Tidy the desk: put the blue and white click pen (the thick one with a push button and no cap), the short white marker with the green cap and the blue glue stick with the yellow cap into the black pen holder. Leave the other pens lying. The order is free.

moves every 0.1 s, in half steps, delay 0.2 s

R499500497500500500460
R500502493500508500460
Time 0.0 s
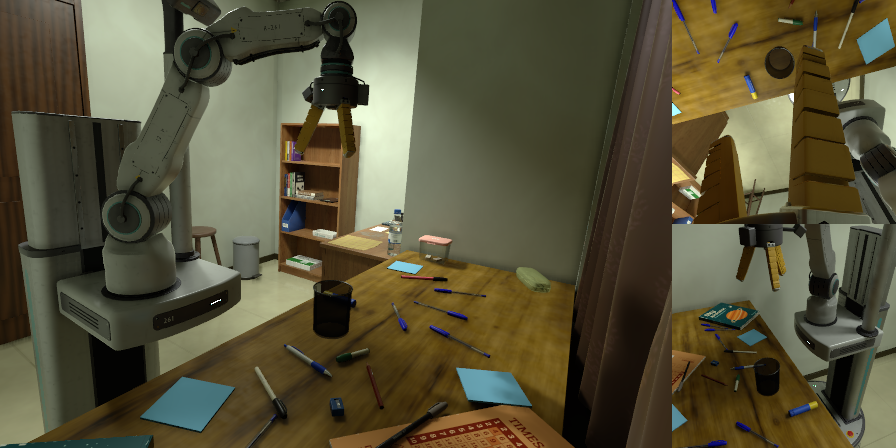C512 R497503442500600500444500417101e433460441

R503508488500520500460
R507518478500540500500
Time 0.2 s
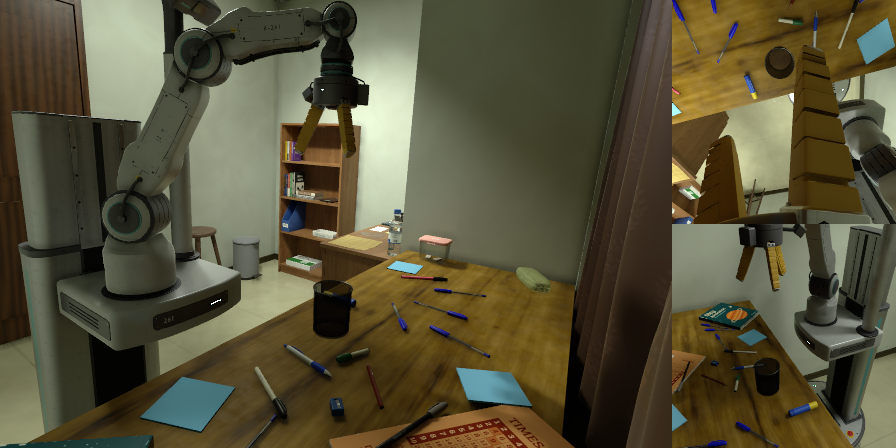C512 R497503442500600500444500417101e433460441

R511530469500558500460
R510538462500568500460
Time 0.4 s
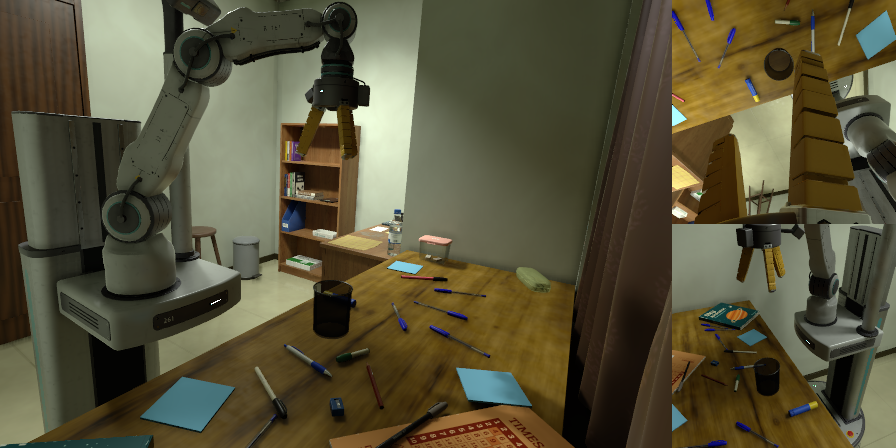C512 R498504440500600500435500424093e434460440

R512542460500572500460
R512544460501572498462
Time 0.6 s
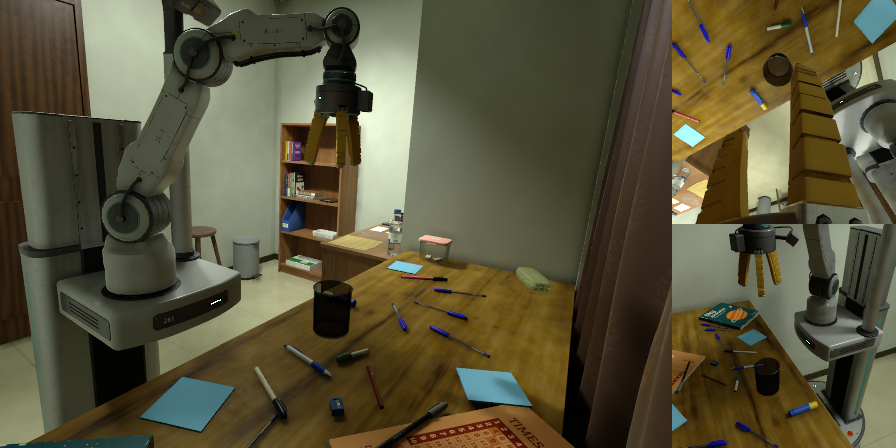C512 R499508437500600500419500441078e434460439

R513546461501572498500
R512546460500572500500
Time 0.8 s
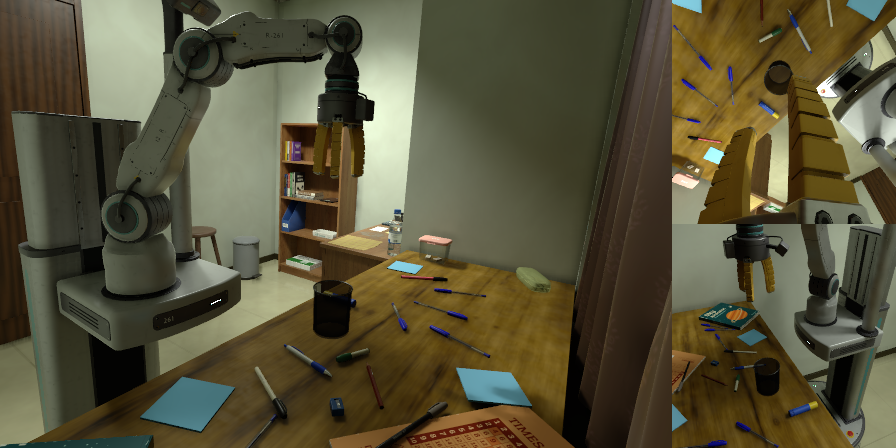C512 R500512432500600500406500465061e435461438

R512548460500572500500
R512548460501572498500
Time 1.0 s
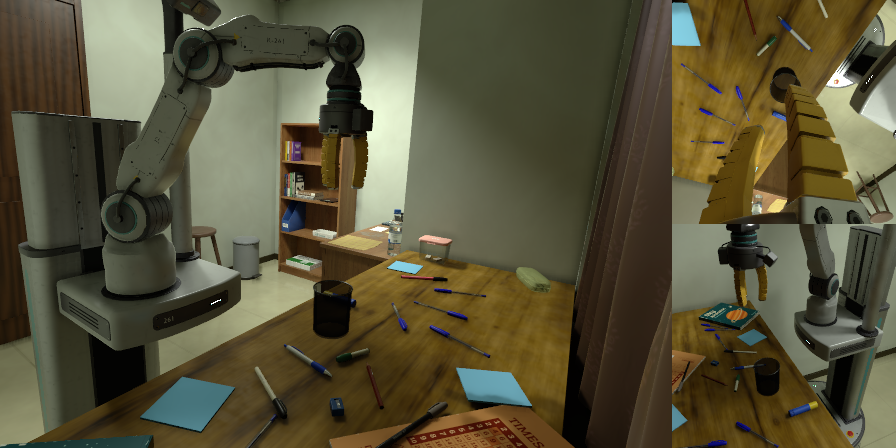C512 R502517428500600500400500491043e435461436

R510550462501572498500
R512552463500572500500
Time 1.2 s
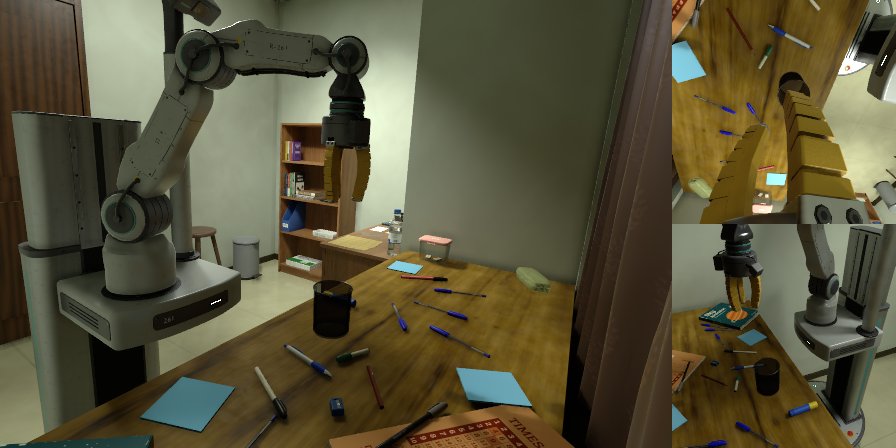C512 R503521425499600500401499511037e437462434

R513556461500574500500
R512564463500568500500
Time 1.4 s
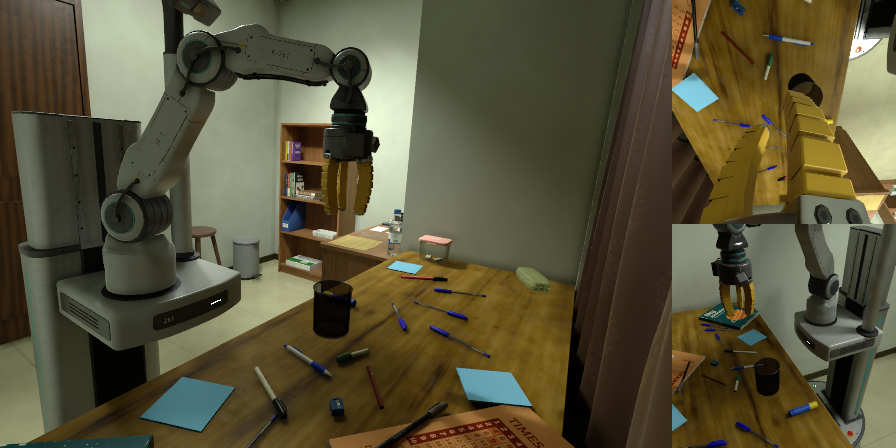C512 R504528420500600500410500543037e439463433

R508576465501560498500
R506572475499542497500
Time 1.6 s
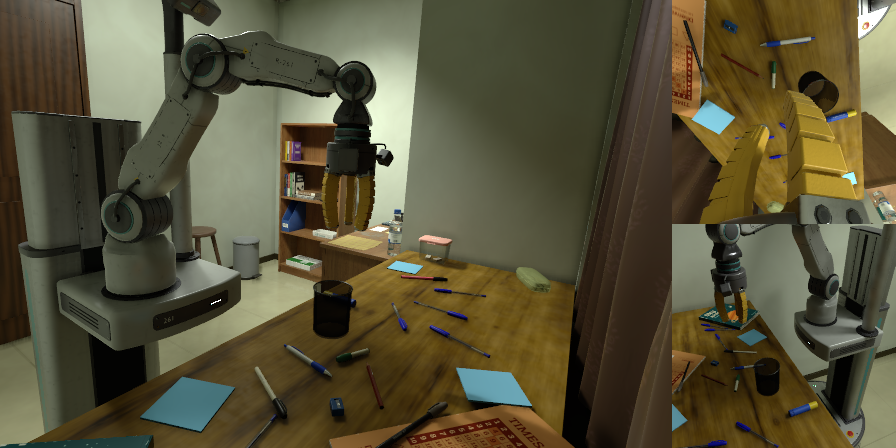C512 R506535416499600500425500566037e441465431

R500554488501522498500
R499530497
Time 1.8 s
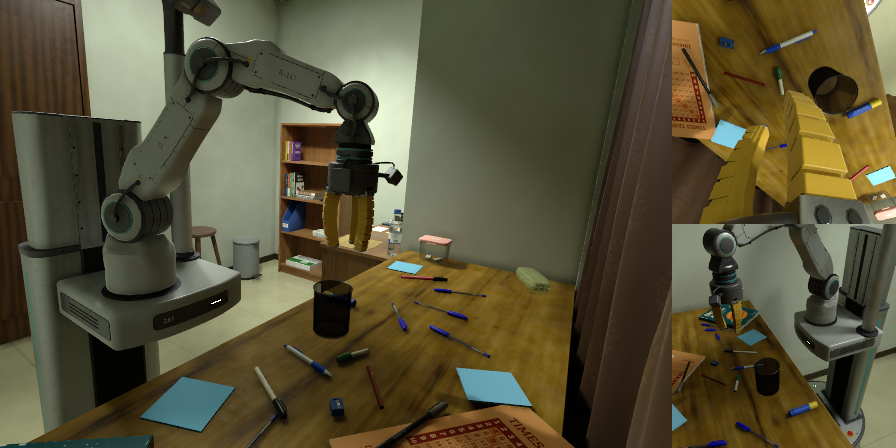C512 R507543413500600500440500580037e444467429

hold
hold
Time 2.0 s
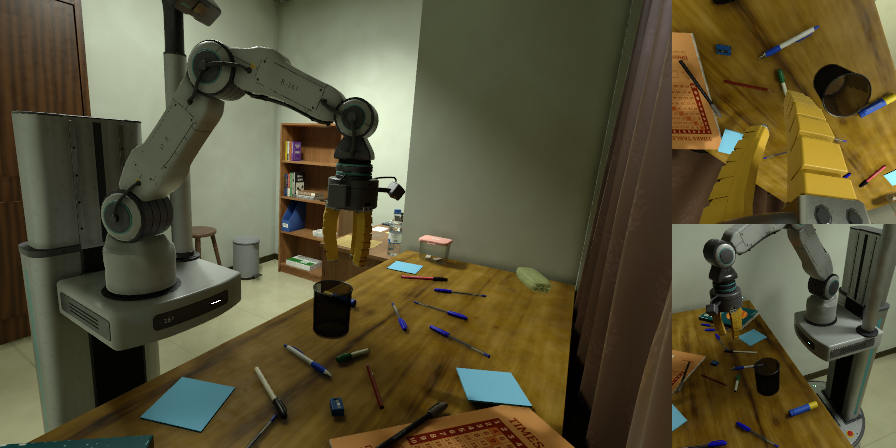C512 R507548412500600500444500583037e445468428

hold
R498500499500500500500
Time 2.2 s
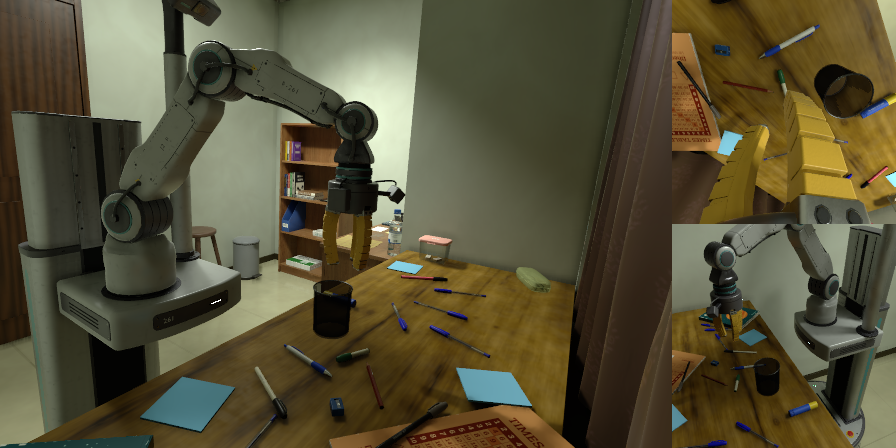C512 R507549413500600500444500583037e445468428

hold
R499508497e500508500
R499520497e500520500
R498532496e500534500
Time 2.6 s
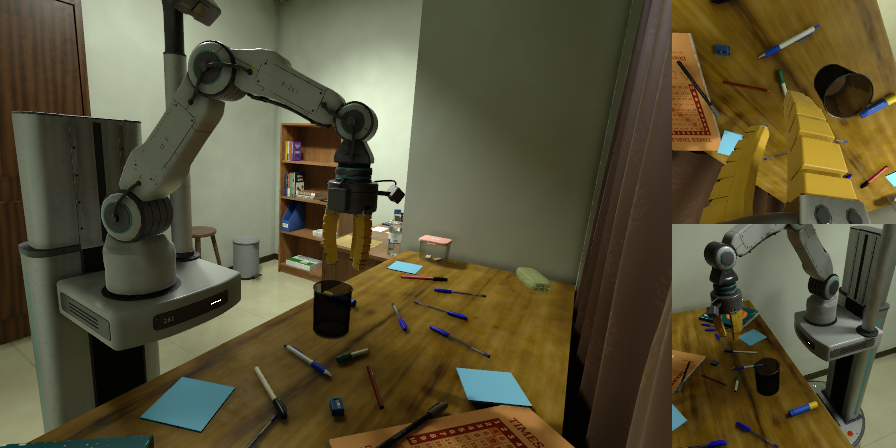C512 R507549413500600500444500583037e445468428

R497542498e500542500
R498552499e502546501
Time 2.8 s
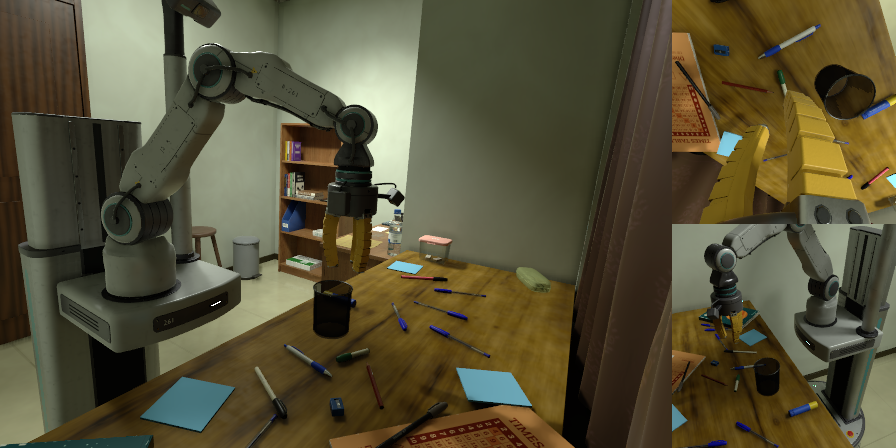C512 R507551412500600500444500583037e446470428

R500550500e503544499
R499544497e500542500
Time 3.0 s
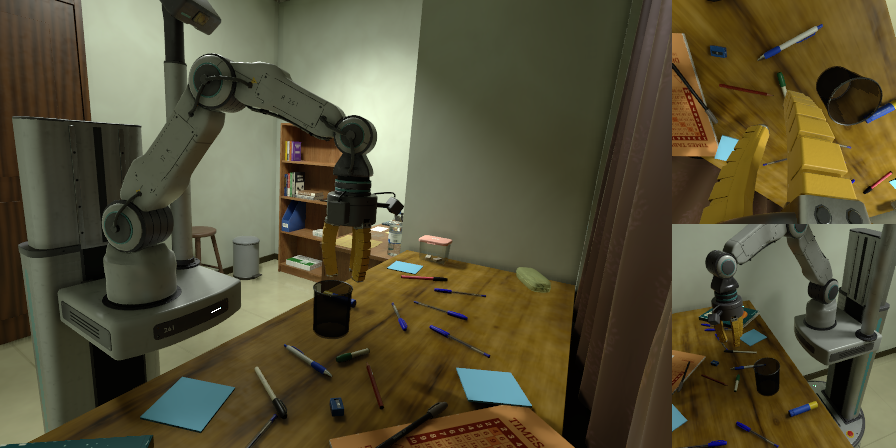C512 R507554412500600500444500583037e446474428

R499540497e500542500
R499540497e500542500
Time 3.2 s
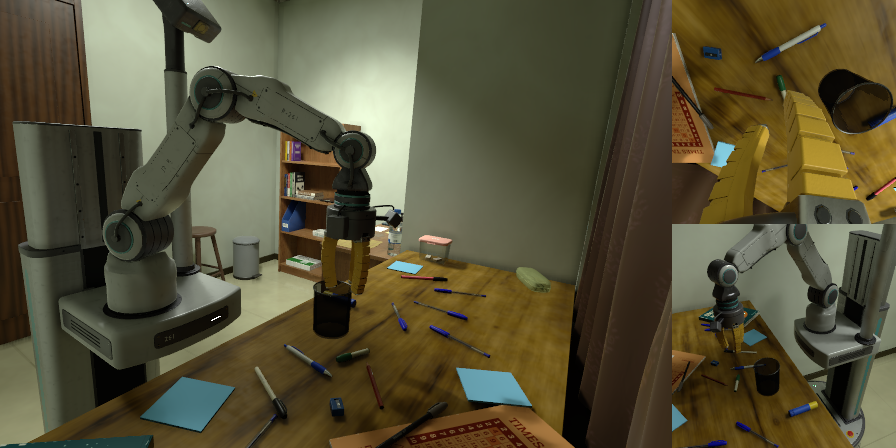C512 R507560413500600500444500583037e446479428

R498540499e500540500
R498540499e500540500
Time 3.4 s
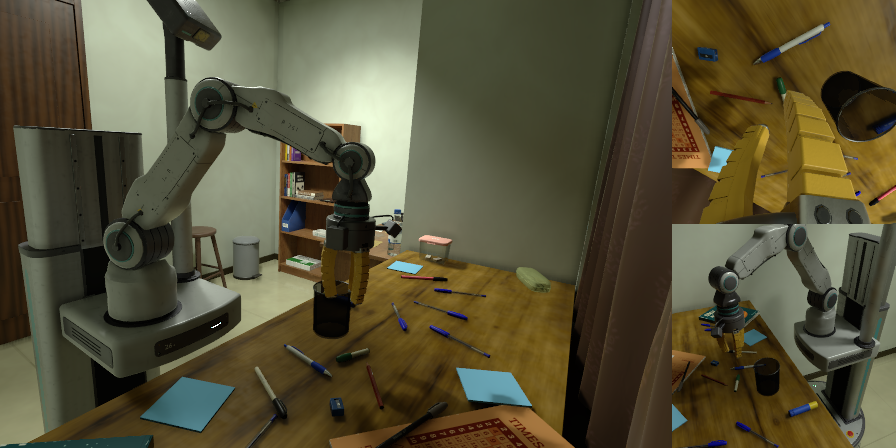C512 R507566412500600500444500583037e446484428

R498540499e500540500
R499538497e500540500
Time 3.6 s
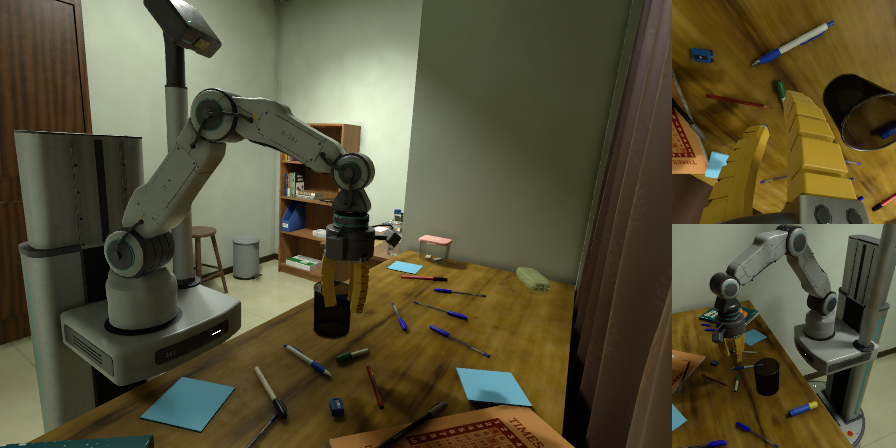C512 R507569412500600500444500583037e446488428

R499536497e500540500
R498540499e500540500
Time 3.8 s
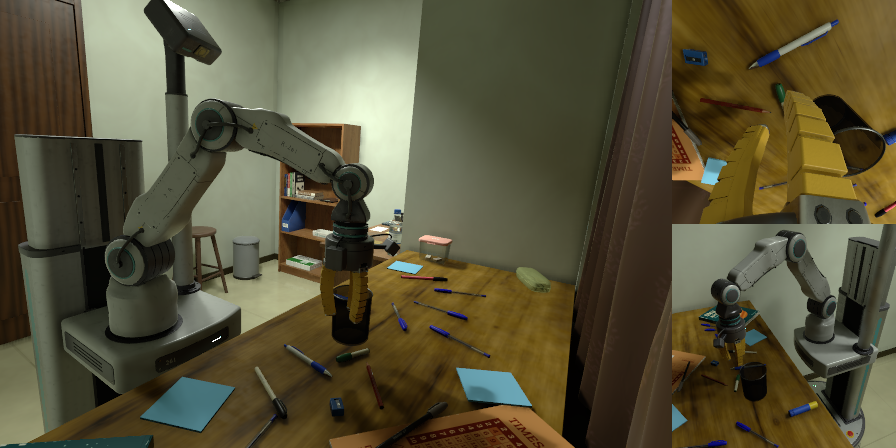C512 R507575412500600500444500583037e446493428

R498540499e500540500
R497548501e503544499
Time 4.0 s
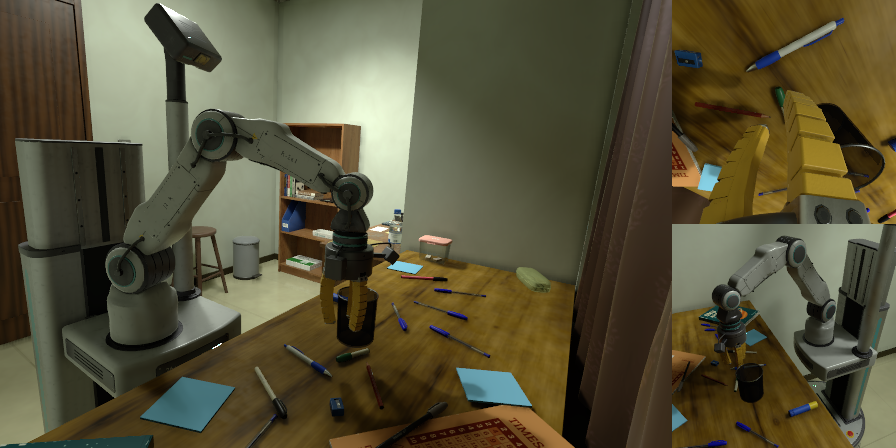C512 R507579412500600500444500583037e446497428

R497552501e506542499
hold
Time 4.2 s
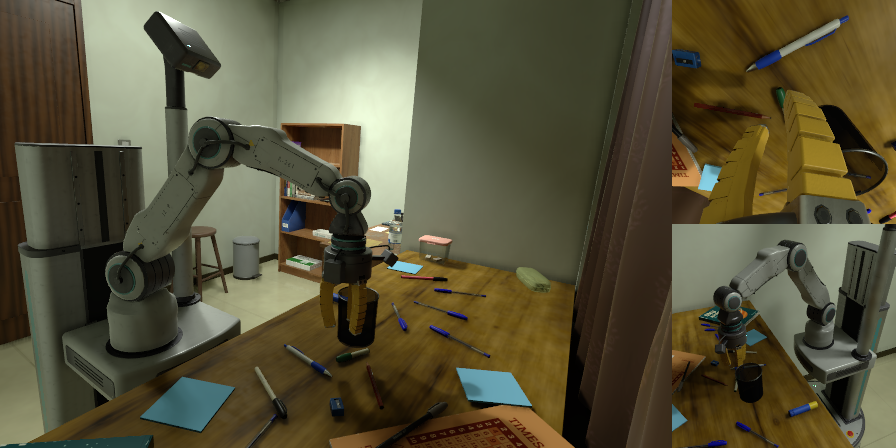C512 R507580412502600499444502583037e445500428

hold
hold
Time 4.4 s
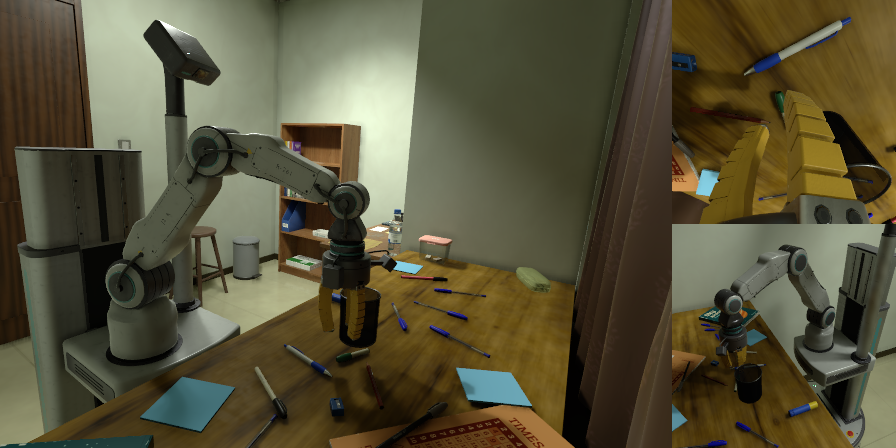C512 R507585412501600500444501583037e445505428

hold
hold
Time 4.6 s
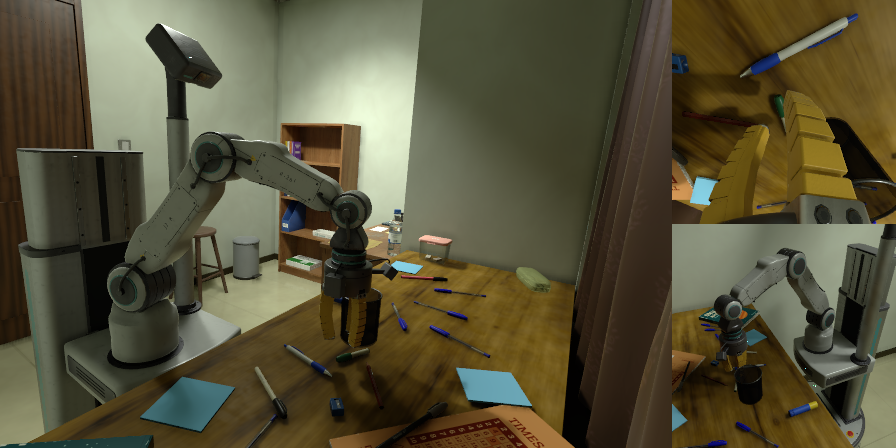C512 R507586412500600500444500583036e445505428

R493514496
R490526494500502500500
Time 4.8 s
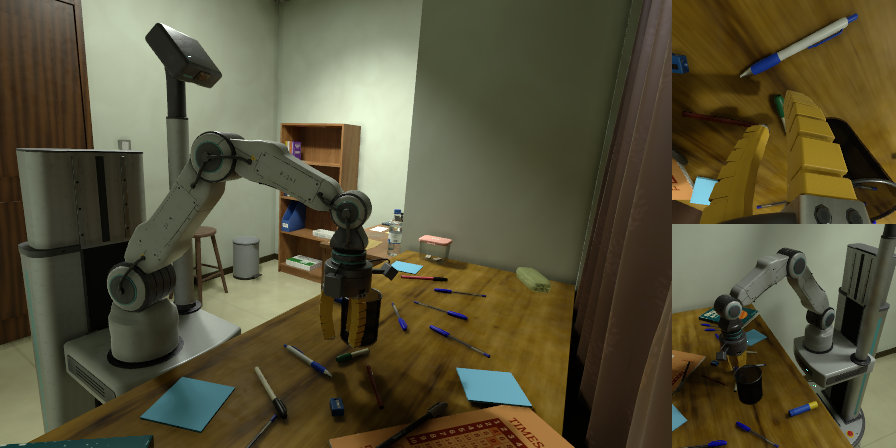C512 R507586412500600500444500583036e445505428

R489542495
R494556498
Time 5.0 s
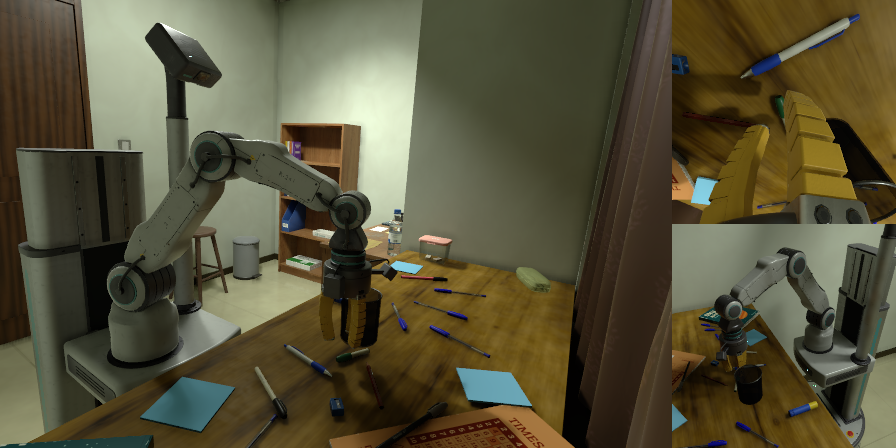C512 R507586412501600500444501583036e445505428

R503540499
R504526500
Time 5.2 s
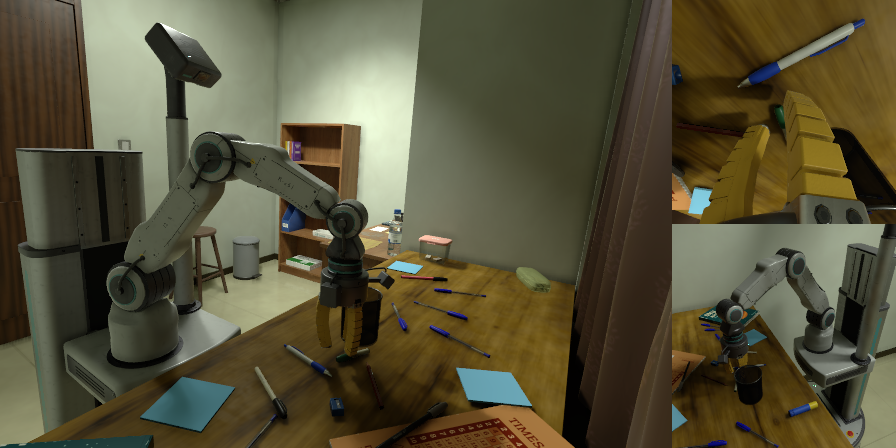C512 R506592412500600500445500584036e446506427

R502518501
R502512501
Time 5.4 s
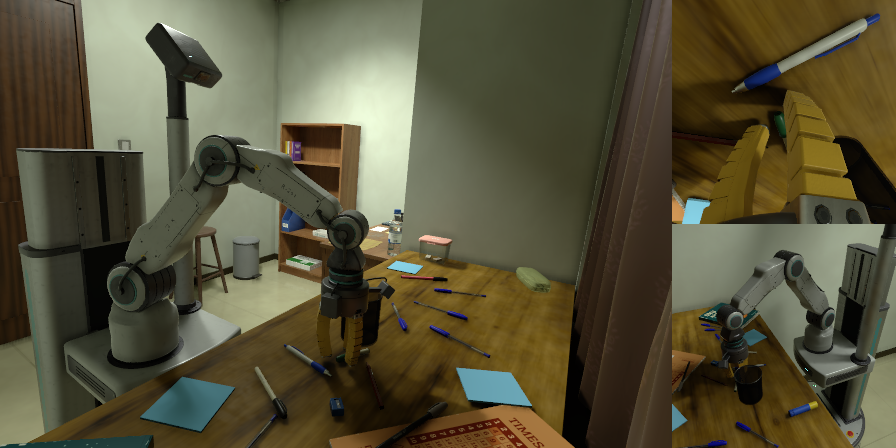C512 R506596412500600500445500583037e447507427

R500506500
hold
